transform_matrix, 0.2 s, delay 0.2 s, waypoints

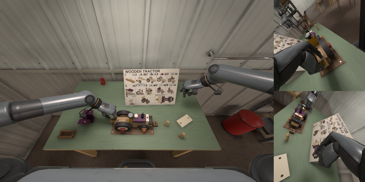R 523 -322 1013, 0 0 -100, 34 94 0, 0, tips 24 44 81, 23 47 124, 6 44 75, -13 40 67. L 403 167 923, -6 -3 -100, 3 100 -4, 12, tips 16 -28 123, 25 -67 125, 6 -45 64, -14 -43 57. Base. Head 0 50. Camera 128 0 1527, 64 0 -77, 0 -100 0
right matrix: -0.939 0.343 0.004 0.523 0.343 0.939 0.003 -0.322 -0.002 0.004 -1.000 1.013; gripper: 0.000; thumb: 0.024 0.044 0.081; index: 0.023 0.047 0.124; middle: 0.006 0.044 0.075; ring: -0.013 0.040 0.067
left matrix: -0.998 0.027 -0.058 0.403 0.029 0.999 -0.034 0.167 0.057 -0.035 -0.998 0.923; gripper: 0.012; thumb: 0.016 -0.028 0.123; index: 0.025 -0.067 0.125; middle: 0.006 -0.045 0.064; ring: -0.014 -0.043 0.057
base: 0.000 0.000 0.000
head: 0.002 0.873

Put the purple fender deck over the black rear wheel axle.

right matrix: -0.939 0.343 0.004 0.523 0.343 0.939 0.003 -0.323 -0.003 0.004 -1.000 1.013; thumb: 0.025 0.043 0.080; index: 0.024 0.047 0.124
left matrix: -0.998 0.028 -0.050 0.403 0.029 0.999 -0.026 0.167 0.049 -0.027 -0.998 0.959; gripper: 0.010; thumb: 0.017 -0.028 0.124; index: 0.025 -0.065 0.125; middle: 0.006 -0.044 0.074; ring: -0.013 -0.040 0.066
head: 0.002 0.886
